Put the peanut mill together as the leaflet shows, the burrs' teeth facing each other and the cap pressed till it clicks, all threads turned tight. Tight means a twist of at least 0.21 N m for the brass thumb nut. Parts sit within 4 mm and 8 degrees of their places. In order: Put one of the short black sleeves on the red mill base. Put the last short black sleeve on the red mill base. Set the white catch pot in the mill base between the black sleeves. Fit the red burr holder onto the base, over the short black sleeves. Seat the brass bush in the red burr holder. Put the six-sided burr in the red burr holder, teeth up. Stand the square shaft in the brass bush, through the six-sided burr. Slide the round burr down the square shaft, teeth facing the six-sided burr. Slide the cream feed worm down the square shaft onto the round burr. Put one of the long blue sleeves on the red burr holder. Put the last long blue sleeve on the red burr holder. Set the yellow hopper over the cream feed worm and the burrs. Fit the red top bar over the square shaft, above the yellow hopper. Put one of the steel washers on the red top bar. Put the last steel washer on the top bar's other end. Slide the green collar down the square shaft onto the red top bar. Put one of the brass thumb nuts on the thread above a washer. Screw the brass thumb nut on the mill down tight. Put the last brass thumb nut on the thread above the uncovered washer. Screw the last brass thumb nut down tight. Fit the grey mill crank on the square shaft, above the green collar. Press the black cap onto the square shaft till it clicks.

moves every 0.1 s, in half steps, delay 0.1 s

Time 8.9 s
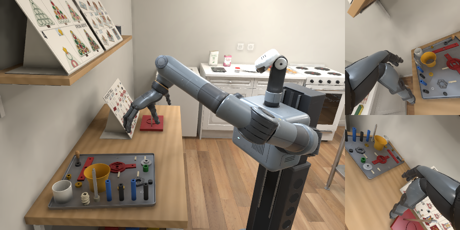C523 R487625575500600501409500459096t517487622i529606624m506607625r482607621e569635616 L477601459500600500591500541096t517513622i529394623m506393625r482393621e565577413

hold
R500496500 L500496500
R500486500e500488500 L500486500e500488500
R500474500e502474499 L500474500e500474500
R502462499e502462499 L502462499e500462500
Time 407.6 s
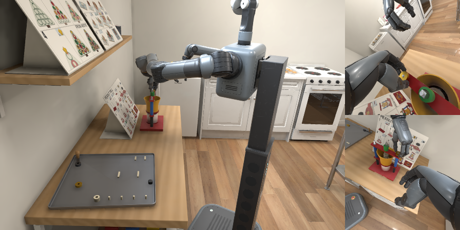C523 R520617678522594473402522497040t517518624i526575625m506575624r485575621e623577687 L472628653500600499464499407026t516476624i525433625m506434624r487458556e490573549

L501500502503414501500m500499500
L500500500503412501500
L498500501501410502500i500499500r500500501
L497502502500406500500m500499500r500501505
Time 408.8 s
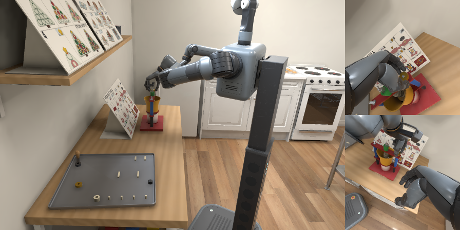C523 R521617679522594473402522497040t517518624i526575625m506575624r485575621e622577687 L472628654500600500600500497029t517476623i526431625m506431624r487460566e499584560

hold
hold
L500500500500502500500t500496500i500505500m500504500
L500500500498506501500t500495500m500505500e492490495
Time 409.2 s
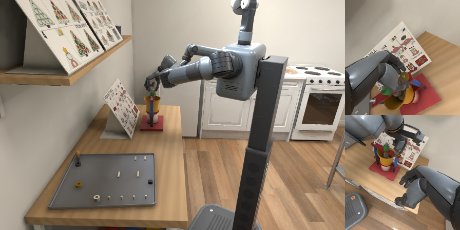C523 R521617678522594473402522497040t517518624i526575625m506575624r485575621e623577687 L472628653500600500600500499029t517476623i526431625m506431624r487460567e500584561

L500500500498512501500i499505500e489492490
L499500498500518500500t500501500i500501500m500505500
L499500498501530497500t500496499i500503499m500501499
L499500498499544498500t501489497i500506498m500504498r500500498
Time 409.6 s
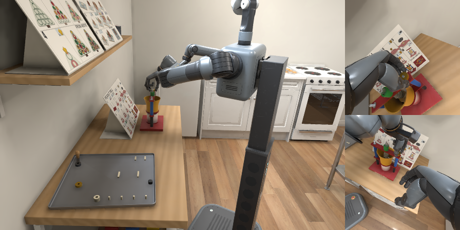C523 R521617678522594473402522497040t517518624i526575625m506575624r485575621e623578687 L472628653499600499599501487024t517475624i525434625m506435625r487460567e498583559

L500500500500568500500t501481495i499509497m500506497r500500497
L502500499500590500500t501480494m500507497e464490430
L502500499502600499500t501481495r500500497
L500500500501602497500i499509498m500508497r500500497
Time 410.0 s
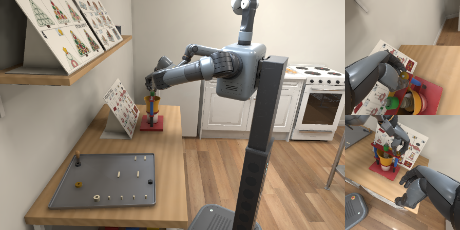C523 R521617678522594473402522497040t517518624i526575625m506575624r485575621e623577687 L473629653499600499576500436021t517473623i525436624m506435624r487460564e492582548

L500498500501598497500
L500500500502594499500r500500497
L500500500502590499500
L499500498499588498500
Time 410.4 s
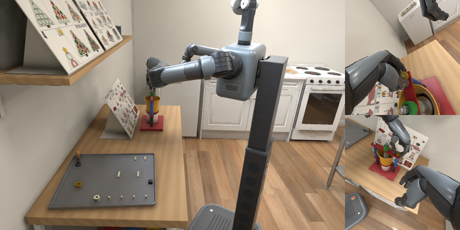C523 R521617678522594473402522497040t517518624i526575625m506575624r485575621e623577687 L473629653500600499514499401021t517473623i525436625m506435624r487460560e488577540

L499500498499588498500r500499498
L499500498499590498500
L500498500501588497500
L502498499501574497500t501483495r500499498
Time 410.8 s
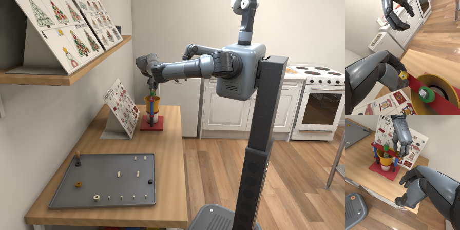C523 R521617678522594473402522497040t517518624i526575625m506575624r485575621e623577687 L472629653500600499449499414021t517472623i525435625m506435624r487459558e490574550

L502498499500556500500
L503498498500532500500
hold
Lt500485496i499508498m500507498r500499500
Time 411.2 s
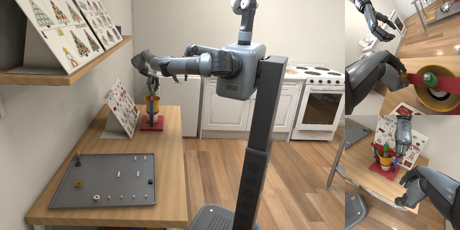C523 R521617679522594473402522497040t517518624i526575625m506575624r485575621e622577687 L473629653500600500423501436020t517473623i525436625m506435624r487458557e498570566

L502498499498502501500t501483495i499508497
Li499509497m500508497
hold
Lt501486496i499507498m500507497
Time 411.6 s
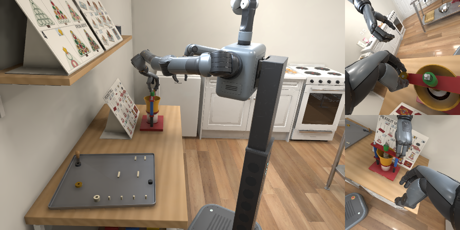C523 R520617678522594473402522497040t517518624i526575625m506575624r485575621e622577687 L473629653500600500422500437021t516473623i525436625m506435624r486457557e499569568

Lt501488497i500506498m500506498
L502498499500494500500t501494499i500503499m500503499
L502498499500484500500t500499500i500501500m500501500
L500498500500470500500t500501500i500499500m500499500
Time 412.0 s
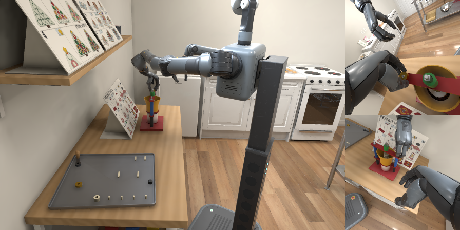C523 R520617678522594473402522497040t517518624i526575625m506575624r485575621e622577687 L473629653500600499426500433022t516474624i525436624m506435624r486457557e497571564

L499500498500452500500i500498500m500498500e460514428
L499500498500434500500t501501500i500497500m500497500
L499500498500422500500t501501500
L500502500503418501500i500499500
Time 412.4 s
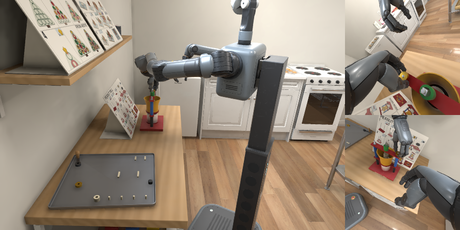C523 R521617678522594473402522497040t517518624i526575625m506575624r485575621e623577687 L472629653500600498465498406027t516475624i525432625m506432625r486457557e489573548

L501502502503418501500e485510446
L501500502502418499500
L501500502500414500500
L498500501501408502500
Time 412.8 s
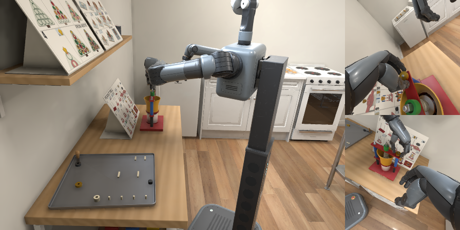C523 R521617678522594473402522497040t517518624i526575625m506575624r485575621e623577687 L473629653500600499519499402028t517476624i525432625m506432625r486457557e487574540

L498500501501404502500i500499500r500500501
L498500501501402502500m500499500r500501505
L498500501499400503500
L498502501498400501500r500501505e536512574
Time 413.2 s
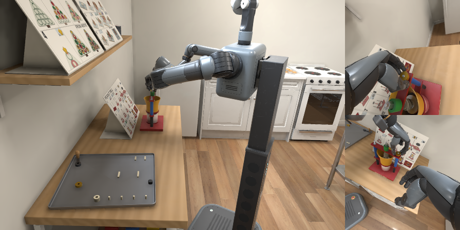C523 R520617678522594473402522497040t517518624i526575625m506575624r485575621e622577687 L472629653500600500579500439028t517476624i526431625m506431625r487458559e490580545

L498500501498412501500r500501505
L498498501498428501500t500499500
L499500498498454501500r500501503
L501500497498482501500
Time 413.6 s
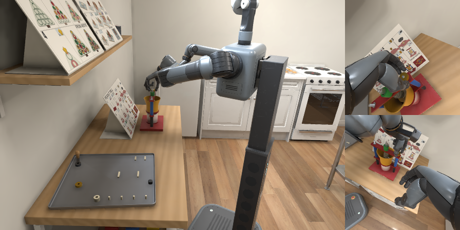C523 R521617679522594473402522497040t517518624i526575625m506575624r485575621e623577687 L472628654500600500600500495029t517476624i526431625m506431625r487459565e498582559

L501500497
hold
Lt500498500i500502500m500501500r500500501
L500500500498502501500t500499500i499506500m500505500
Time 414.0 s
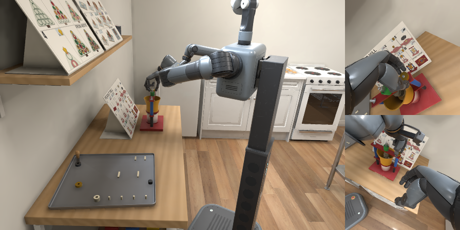C523 R521617678522594473402522497040t517518624i526575625m506575624r485575621e623577687 L472629653499600500600500499029t517476624i526431625m506431625r487460566e499582561

L498500501497506499500
L497500499499512498500i499506500m500505500
L499500498500516500500i500501500m500505500
L501500497500526500500m500505500
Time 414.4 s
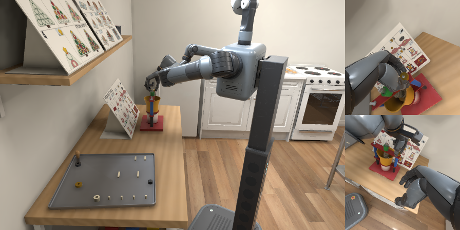C523 R521617678522594473402522497040t517518624i526575625m506575624r485575621e623577687 L472629654500600499600500493024t517476624i525436625m506436625r487460567e499582560

L501502497500538500500t500496499i500503499m500501499e476494465
L502502499502560499500t500489498i499507498m500503498r500500499
L502500499501586497500t501482496i499511497m500506497r500500497
L502500499501600497500t501479495i499511497m500508497
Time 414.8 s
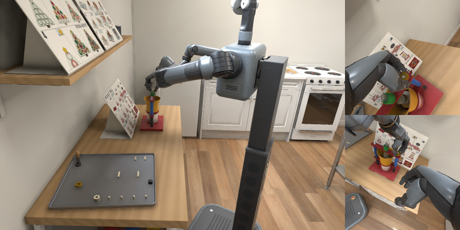C523 R521617678522594473402522497040t517518624i526575625m506575624r485575621e623577687 L472629654499600499590500456022t517475624i525436625m506437624r487460566e494581553

L502500499501602497500t501481495r500500497e473478444
L501500497502598499500i499512497m500509497r500500497
L501500497502592499500i499512496m500509496r500500497
L501500497501588497500r500500497
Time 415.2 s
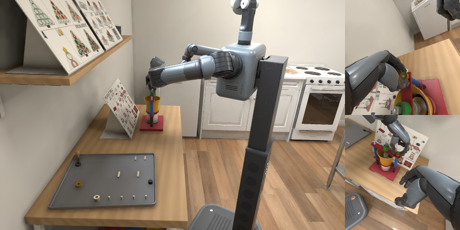C523 R521617678522594473402522497040t517518624i526575625m506575624r485575621e623577687 L473629653500600499535499406021t517474624i525436625m506436625r487460562e488577541

L498500497499586498500
L498500497499586498500r500499497
L498500497499588498500
L498500497501590497500
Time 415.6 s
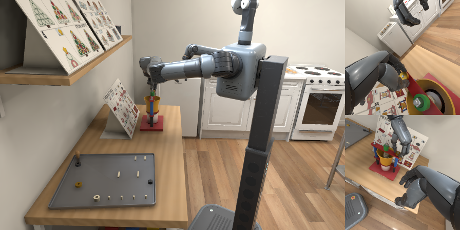C523 R521617678522594473402522497040t517518624i526575625m506575624r485575621e623577687 L473629653500600499471499404021t517474624i525437625m506437624r487459559e488573545

L499500498501580497500r500499498
L499498498500562500500
L501498497500542500500
L501500497499520498500
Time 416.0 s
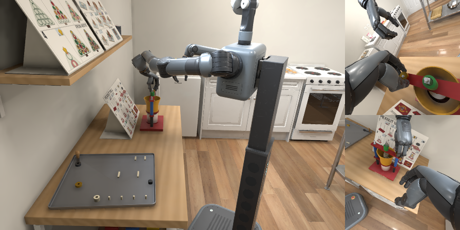C523 R521617678522594473402522497040t517518624i526575625m506575624r485575621e623577687 L473629653500600500426500433021t517474624i525437625m506437624r487458557e496570563

hold
hold
hold
L499498498500492500500t501490497i499506498m500505498
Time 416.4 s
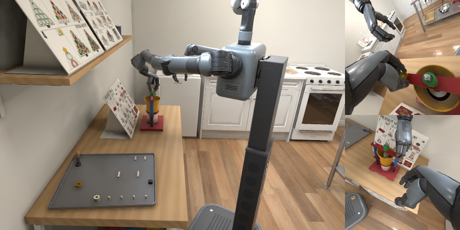C523 R521617678522594473402522497040t517518624i526575625m506575624r485575621e622577687 L473629653501600500423500437020t517474624i525437625m506437624r487458557e500568568

L499498498500478500500t500499500i500501500m500501500
L499500498501460502500t500501500i500499500m500499500
L498500497499442503500t500501500i500498500m500498500e454516413
L496500498500428500500t501501500i500498500m500498500
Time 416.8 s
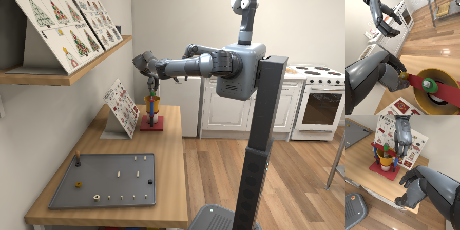C523 R521617678522594473402522497040t517518624i526575625m506575624r485575621e623577687 L473629653500600499438499421024t516476624i525436625m506435625r487458557e494572559

L497502499502418499500t501503500i500498500m500498500
L500502500502414499500t500502500i500498499m500499499
L500500500502416499500t500501500m500499499
L500500500501416502500e497514476
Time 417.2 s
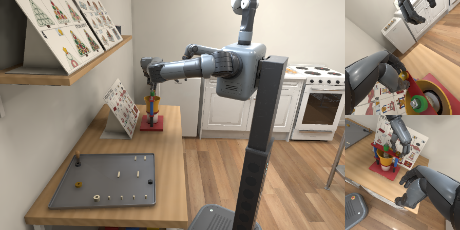C523 R521617678522594473402522497040t517518624i526575625m506575624r485575621e623577687 L472629653500600498496498400029t517478624i525432625m506432624r487458556e487572543

L501500502501412502500
L502502503501408502500
L499500503501404502500i500501501
L499500503501400502500e523518552
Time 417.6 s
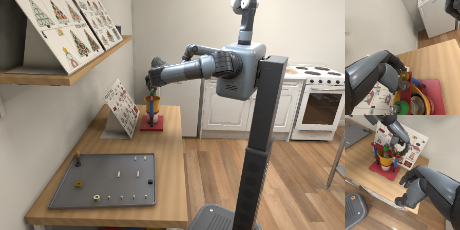C523 R521617678522594473402522497040t517518624i526575625m506575624r485575621e622577687 L472629653500600499559499419029t517478624i525431624m506432624r487458556e488577541

L498498501499400503500t500499500i500499500m500499500r500501504
L498498501498406501500r500502506
L500500500498420501500r500502506
L502500499498440501500t500499500r500501504
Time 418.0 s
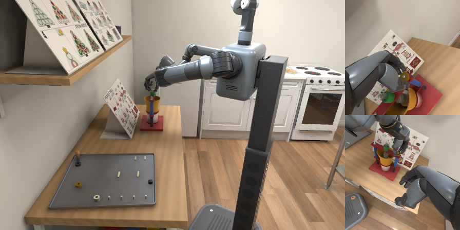C523 R521617678522594473402522497040t517518624i526575625m506575624r485575621e622577687 L472629653500600500598500478030t517477624i526431625m506431624r487459561e494580554

L502500499498470501500
hold
L499500498
hold
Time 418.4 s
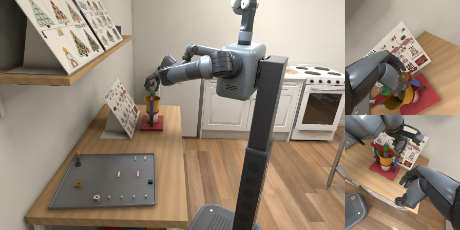C523 R521617678522594473402522497040t517518624i526575625m506575624r485575621e623577687 L472629653500600499600500498030t517477624i526431625m506431624r487460564e498581561

Lt500498499i500503500m500503500r500500503
L500500500500502500500i500504500m500504500
L500500500500506500500t500499500i500504500
L500498500500512500500i500505500m500504500e489492490
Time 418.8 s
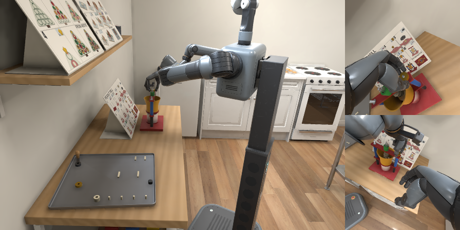C523 R521617678522594473402522497040t517518624i526575625m506575624r485575621e623577687 L472629653500600499600500497026t517477623i525433625m506434624r487460566e498581561

L499498498500520500500t500501500i500505500m500504500
L499500498500532500500i500501500m500504500
L502500499499548498500i500499500m500504501
L503500501499574498500t500498500i500502500m500499501
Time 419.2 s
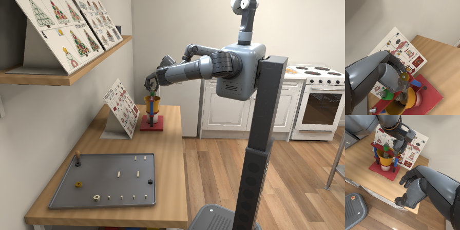C523 R520617678522594473402522497040t517518624i526575625m506575624r485575621e622577687 L472629653499600499597500477025t517478624i525436625m506438624r487460566e495580557

L503500501501594497500t501490499i499506499m500502499r500500499e465486432
L504502500502600499500t501484497i499510498m500505497r500500497
L503500498502600499500t501481495i499511496m500509495
L503500498501596497500r500500497
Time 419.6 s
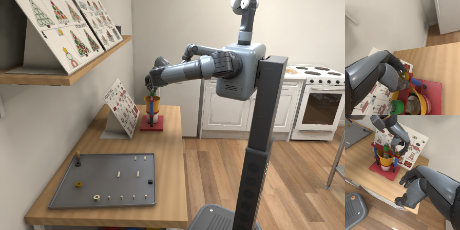C523 R520617678522594473402522497040t517518624i526575625m506575624r485575621e622577687 L472629653499600499552499414021t517474623i525436625m506437625r487460564e488577542

L503500498501590497500t501484496m500510496r500500497e487460490
L501500497499586498500r500500497
L501500497499582498500r500500497
L501500497499582498500m500509496r500500497
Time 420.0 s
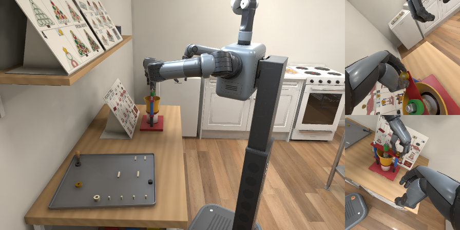C523 R521617678522594473402522497040t517518624i526575625m506575624r485575621e623577687 L472629653499600499496499400021t517474623i525436625m506437624r487460561e486571541

L501500497499586498500
L501498497501586497500
L501498497501572497500r500499498
L501498497499556498500
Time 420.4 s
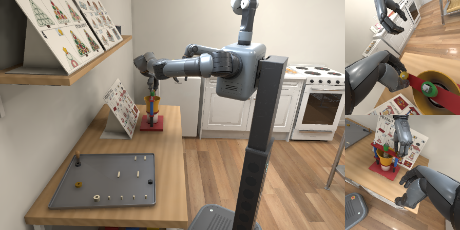C523 R521617678522594473402522497040t517518624i526575625m506575624r485575621e623577687 L472629654500600500438500422021t517474623i525436625m506437624r487460559e491571555

L502498496497534499500
L502498496497514499500r500498499
L501498494t500488497i499509498m500507497
Lt500489497i499508498m500506498
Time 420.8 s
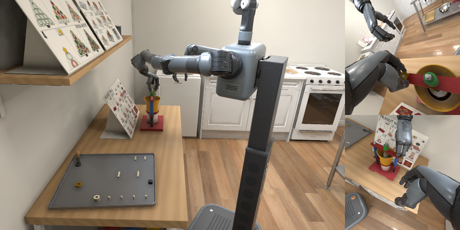C523 R521617679522594473402522497040t517518624i526575625m506575624r485575621e623577687 L473629653500600499422500437021t517474623i525436625m506437624r487458557e500568569

Lt501488497m500507497
L501498497500500500500t501486496i499510497m500509496
hold
Lm500509497
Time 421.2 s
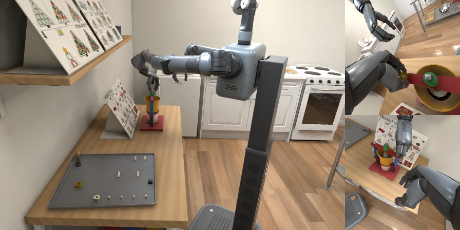C523 R521617679522594473402522497040t517518624i526575625m506575624r485575621e623577687 L473629653500600500422500437021t516474623i525436625m506437624r486457556e500568569

Lt502486497
hold
hold
L501500497
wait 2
L501500497500490500500t501491498i500506498m500505498
L500498496500478500500t500498500i500501500m500501500
L498498497500460500500t500501500i500499500m500499500
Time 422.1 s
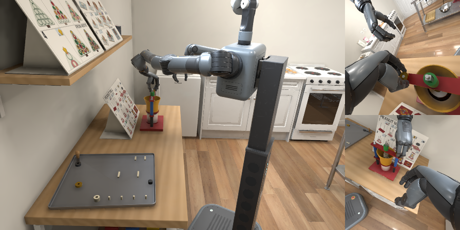C523 R521617679522594473402522497040t517518624i526575625m506575624r485575621e623577687 L473629654500600500424500435021t516475623i525437625m506438625r486457556e498569567

L498500497498442501500i500498500m500499500
L498500497500426500500t501502500i500498500m500498500
L499502498500418500500t500503500i500498500m500498500e466492422
L500502500502414499500t500502500e476492437
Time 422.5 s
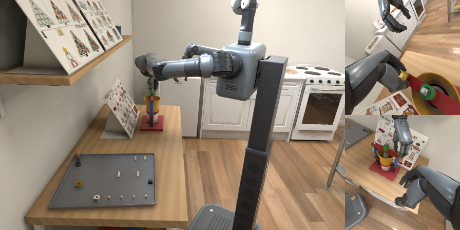C523 R521617678522594473402522497040t517518624i526575625m506575624r485575621e623577687 L472629653500600499457499410026t516476624i525433625m506434625r486457556e490572550

L500500500503416501500t500499500i500499499m500499499e487506456
L501500502503416501500t500499499
L501500502501414502500t500499500
L501500502501410502500
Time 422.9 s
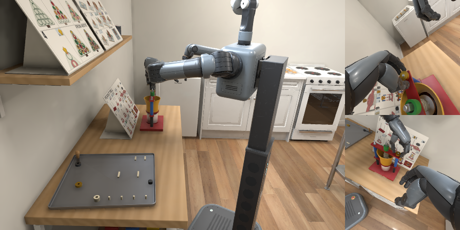C523 R520617678522594473402522497040t517518624i526575625m506575624r485575621e622577687 L472629653500600499519499402028t516477623i525431625m506433625r486457556e486572540

L499500503501406502500
L498500501501402502500i500499500m500498500r500501504
L498500501499400503500t500499500r500502506e529514567
L498500501498404501500r500503507
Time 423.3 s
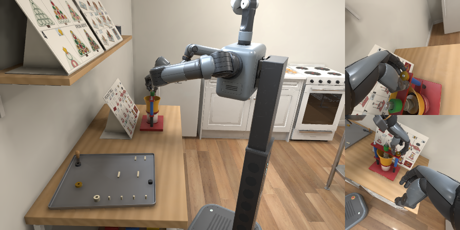C523 R520617678522594473402522497040t517518624i526575625m506575624r485575621e622577687 L472629653501600500578499438028t516477623i526431624m506433624r486457557e490578546

L499498503498420501500r500501506
L500498500498438501500t501499500
L501500497498466504500
L499500498
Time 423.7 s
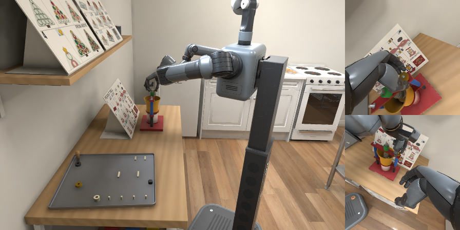C523 R521617678522594473402522497040t517518624i526575625m506575624r485575621e622577687 L472629653501600500600499494030t516477624i526431624m506431624r487460565e497580560

Lt501498500
hold
Lt500499500i500502500m500503500r500500501
L501500502501502497500i500504500m500505500
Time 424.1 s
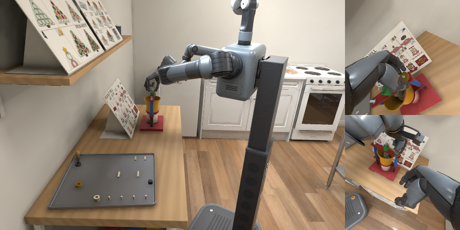C523 R521617678522594473402522497040t517518624i526575625m506575624r485575621e623577687 L472629653499600499600501498030t517477624i526431624m506431624r487459565e498580561

L501498502501506497500
L500498500502512499500i500504500m500505500
L502500499500520500500i500504500m500505500
L502500499500532500500i500504500m500500499e480492472
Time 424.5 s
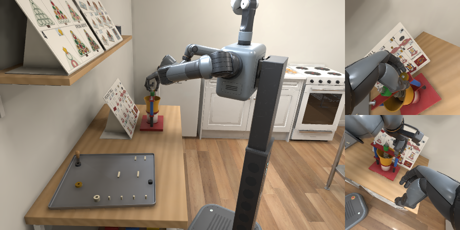C523 R521617678522594473402522497040t517518624i526575625m506575624r485575621e623577687 L472629654500600499600500494025t517477624i525434624m506435625r487459566e497580560

L502500499500546500500i500504500m500499500
L502500499502572499500t500493499i500502500m500503499
L502502499502592499500t501486497i500505498m500507498r500500497
L503500498502600499500t501484496i499507497m500508497e470482436
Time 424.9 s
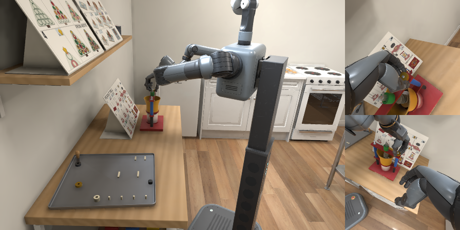C523 R521617678522594473402522497040t517518624i526575625m506575624r485575621e622577687 L472629654500600499591500457024t517477624i525436625m506436625r487459566e492578551

L503500498502602499500t501484496i499508497m500508497
L502500499502594499500t501484496i499510497m500509497r500500497
L502500499502588499500t501483496e487464487
L502500499499584498500r500500497
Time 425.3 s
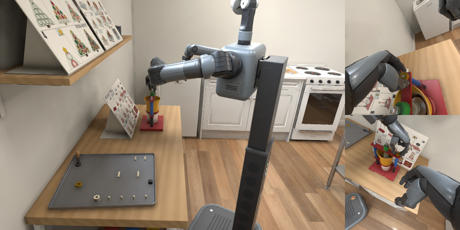C523 R520617678522594473402522497040t517518624i526575625m506575624r485575621e623577687 L472629654500600500538500407021t518474623i525435625m506437624r487459563e487574540

L501500497499580498500r500500497
L501500497501580497500
L501500497501582497500m500509496r500499497
L502498499500586500500
